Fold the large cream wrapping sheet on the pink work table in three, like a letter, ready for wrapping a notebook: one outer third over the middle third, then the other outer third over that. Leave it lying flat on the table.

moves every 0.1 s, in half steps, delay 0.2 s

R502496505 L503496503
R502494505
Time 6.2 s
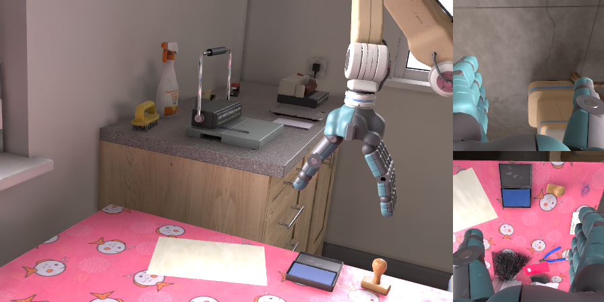C517 R572593512500600500593500462156t500404681i543593684m514593684r486593684l457593684e585470572 L697651384500600501407500538157t500597680i543407683m514407683r486407683l457407683e735582458

R495490502497498501500
R484486496495496502500
R471480493493494506500
R458474488491490507500
R446468485488488508500
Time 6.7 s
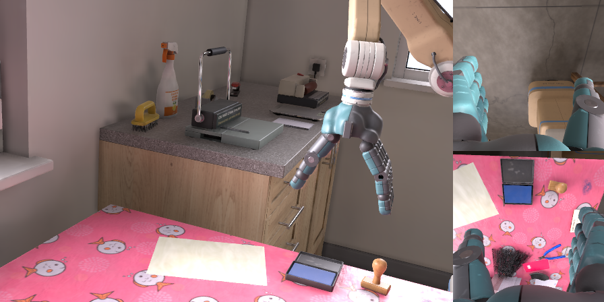C517 R569592510499600498593500464156t500404681i543593684m514593684r486593684l457593684e584471574 L697651384500600501407500538157t500597680i543407683m514407683r486407683l457407683e734582458

R433462484487488512500
R422458486488488515500
R409454490486488518500
R401452495486488520500
R391454504486488520500
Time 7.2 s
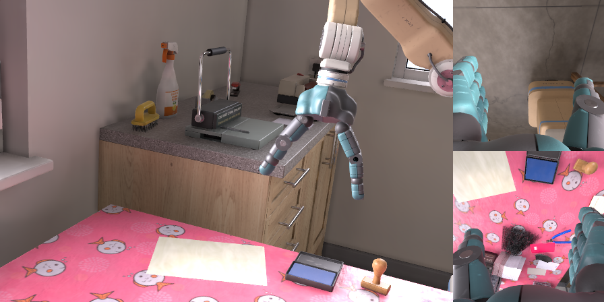C517 R550583505490599486597506475156t500404681i543593684m514593684r486593684l457593684e578477584 L697651384500600501407500538157t500597680i543407683m514407683r486407683l457407683e734582458

R383458514489490522500
R382466527491494522500
R380472537493496523500
R382486548496498522500e475572527
R385500558498500521500e476578523
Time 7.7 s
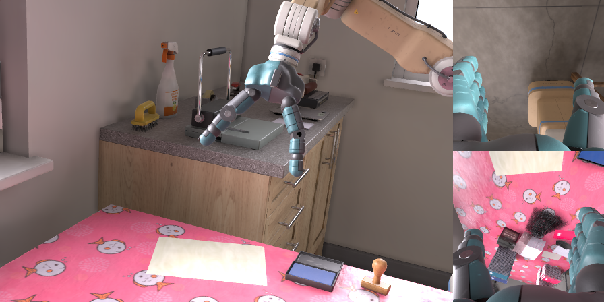C517 R518574506476593474596521483156t500404681i543593684m514593684r486593684l457593684e569494597 L697651384500600501407500538157t500597680i543407683m514407683r486407683l457407683e735582458

R395518566502502518500
R408536571505504515500
R420554572509504510500
R433570568512504507500
R449584559514504503500
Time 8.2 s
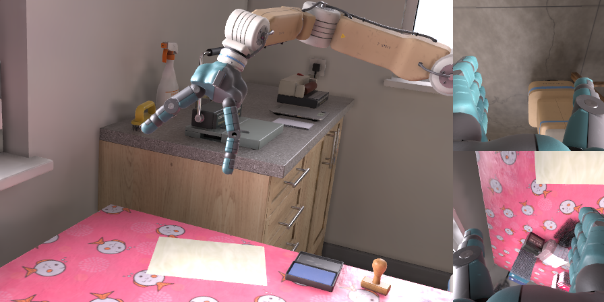C517 R485581521463590476593534484156t500404681i543593684m514593684r486593684l457593684e562519603 L697651384500600501407500538157t500597680i543407683m514407683r486407683l457407683e735582458

R465592551515504500500
R481594542517502496500
R495592535516500493500
R504590527516500493500
R511586521516498491500
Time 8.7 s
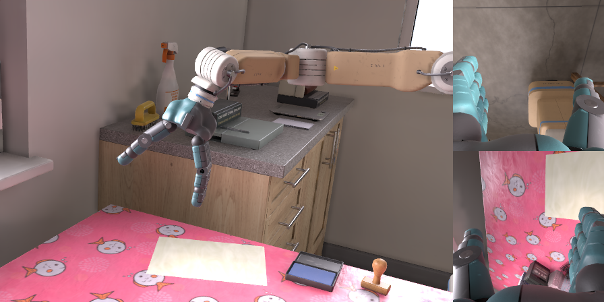C517 R475603533465593487593534487156t500404681i543593684m514593684r486593684l457593684e560541600 L697651384500600501407500538157t500597680i543407683m514407683r486407683l457407683e735582458

R516576515514498491500
R520564510512498492500
R520550508509498493500 L503496503
R519536505507498494500
R516524504506498496500
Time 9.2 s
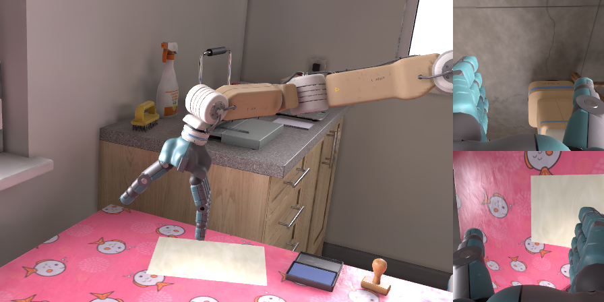C517 R479627537474597499596526494156t500404681i543593684m514593684r486593684l457593684e561559590 L697651384500600501407500538157t500597680i543407683m514407683r486407683l457407683e735582458

R508510501
hold
R503494503
hold
hold
R503498503t500502500i500499500m500499500r500499500l500499500
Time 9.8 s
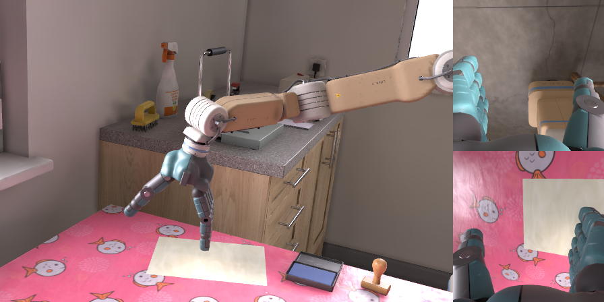C517 R480631537476597501597524495156t500404681i543593684m514593684r486593684l457593684e562562588 L697651384500600501407500538157t500597680i543407683m514407683r486407683l457407683e735582458

R501502503t500504502
R502504501t500502500i500498500m500498500r500498500l500498500
R503504499t500504500i500495500m500495500r500495500l500495500
R504504500t500503499
R504504501t500503499i500496500m500496500r500496500l500496500
R503504503t500503499i500496500m500496500r500496500l500496500
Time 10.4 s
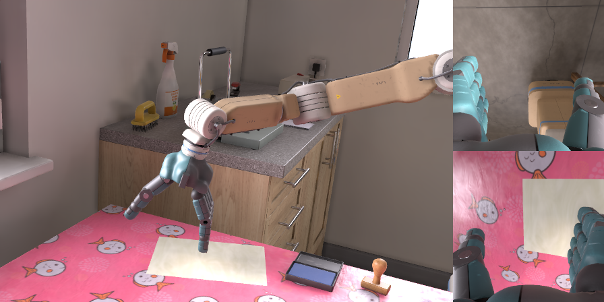C517 R480632537476597501597524495156t500407681i543590684m514590684r486590684l457590684e562563587 L697651384500600501407500538157t500597680i543407683m514407683r486407683l457407683e735582458

R504504501t500503500i500496500m500496500r500496500l500496500
R502504501t500504500i500496500m500496500r500496500l500496500
R502502501t500506500i500496500m500496500r500496500l500496500
R504502501t500503499i500496499m500496499r500496499l500496499
R504504501t500505499i500497499m500497499r500497499l500497499
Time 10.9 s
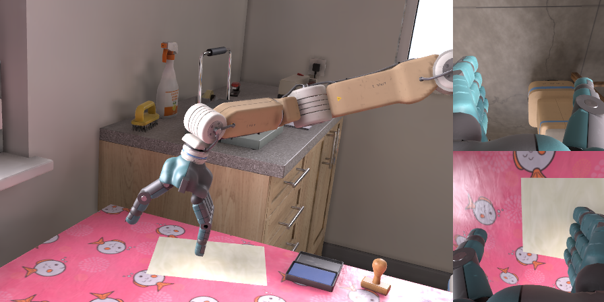C517 R480635537476597501597524495144t500413681i543582684m514582684r486582684l457582684e563565586 L697651384500600501407500538157t500597680i543407683m514407683r486407683l457407683e735582458

R504504501i500496500m500496500r500496500l500496500
R503504499t500506500i500495500m500495500r500495500l500495500
R502504501i500495500m500495500r500495500l500495500
R502504501t500507500i500495500m500495500r500495500l500495500
R504502501t500504500i500495500m500495500r500495500l500495500
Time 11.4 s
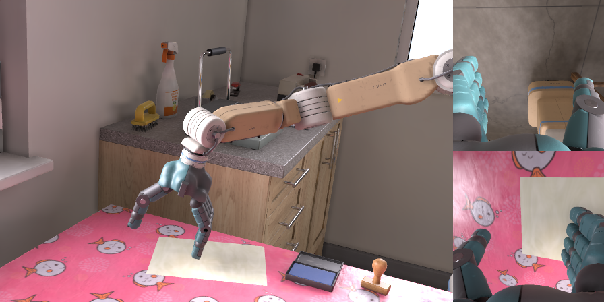C517 R480638537476597501597524495130t500420681i543576684m514576684r486576684l457576684e563566585 L697651384500600501407500538157t500597680i543407683m514407683r486407683l457407683e735582458

R504502501t500506500i500495500m500495500r500495500l500495500
R504504501i500495500m500495500r500495500l500495500
R502504501t500507500i500495500m500495500r500495500l500495500
R502504501t500505500i500495500m500495500r500495500l500495500
R504504501t500507500i500495500m500495500r500495500l500495500
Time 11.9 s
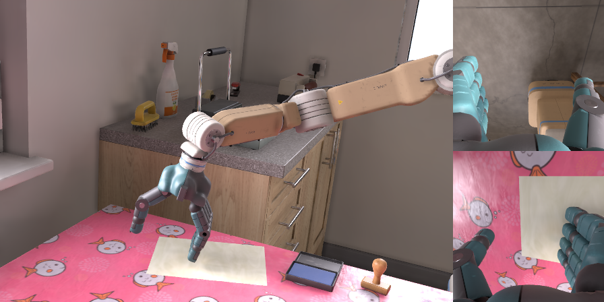C517 R479640536476597501597524495118t500426680i543570683m514570683r486570683l457570683e563567584 L697651384500600501407500538157t500597680i543407683m514407683r486407683l457407683e735582458

R504504501t500505500i500495500m500495500r500495500l500495500
R504504501t500505500i500495500m500495500r500495500l500495500
R504508500t500505500i500495500m500495500r500495500l500495500
R506512500t500505500i500495500m500495500r500495500l500495500
R507514503t500505500i500495500m500495500r500495500l500495500
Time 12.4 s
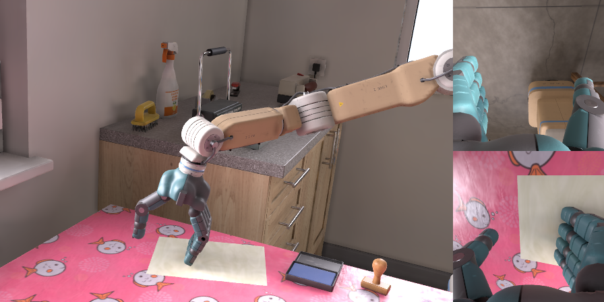C517 R479642536476597501597524495104t500433680i543563683m514563683r486563683l457563683e564568583 L697651384500600501407500538157t500597680i543407683m514407683r486407683l457407683e735582458

R507520503t500505500i500495500m500495500r500495500l500495500
R506522502t500505500
R503520503t500502500i500499500m500499500r500499500l500499500
Rt500506500i500497501m500497501r500497501l500497501
Rt500501500i500499501m500499501r500499501l500499501
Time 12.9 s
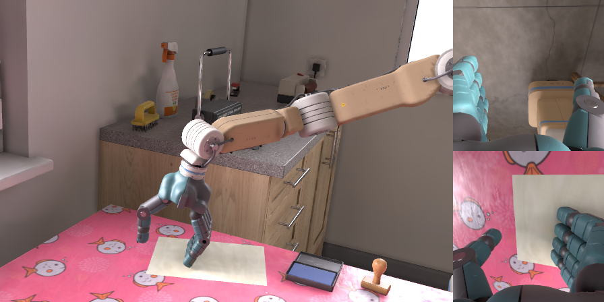C517 R480644536478598501597522496091t500439680i543556683m514556683r486556683l457556683e564569580 L697651384500600501407500538157t500597680i543407683m514407683r486407683l457407683e734581458

Rt500505500i500497501m500497501r500497501l500497501
R501512509499506508500t500501500i500500501m500500501r500500501l500500501
R505506515501512509500
R507506526502520507500i500501500m500501500r500501500l500501500
R511506537500528506500
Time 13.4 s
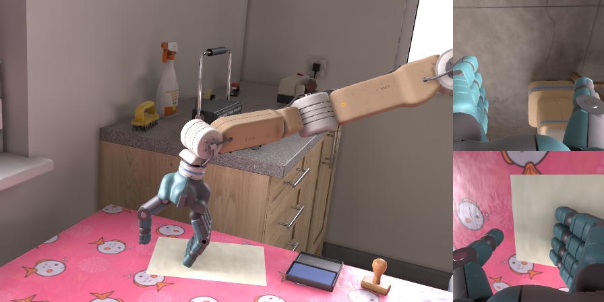C517 R481644536479598501598521494085t500443680i543554683m514554683r486554683l457554683e564569580 L697651384500600501407500538157t500597680i543407683m514407683r486407683l457407683e734581458

R516508543500532504500i500502500m500502500r500502500
R519506544500534504500l500502500
R520506542500534504500
R520508542501534503500i500503500m500503500r500503500
R522508543501534503500
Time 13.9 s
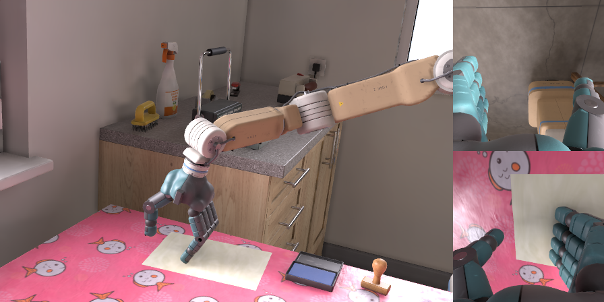C517 R483644544478597507593523470085t500442680i543553683m514553683r486553683l457553683e564568587 L697651384500600501407500538157t500597680i543407683m514407683r486407683l457407683e735582458

R523508541501536503500i500503500m500503500r500503500
R524508542501536503500
R524508542501534503500
R524508542501534503500
R525508540501536503500
